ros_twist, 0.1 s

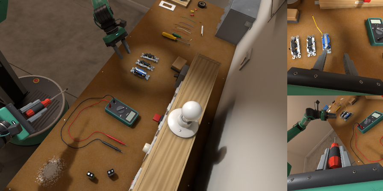R 613 -210 244, 5 93 -37, 82 -25 -52, 25. L 696 257 129, 65 -14 -74, -28 -96 -6, 43. Camera 994 -384 895, -12 52 -85, 89 43 14

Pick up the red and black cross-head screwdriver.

right_twist: {linear: {x: -0.009, y: -0.067, z: 0.022}, angular: {x: -0.01, y: -0.70, z: 0.14}}
right_gripper: {position: 0.000}
left_twist: {linear: {x: 0.105, y: 0.046, z: -0.090}, angular: {x: -0.06, y: 0.21, z: 0.55}}
left_gripper: {position: 0.043}
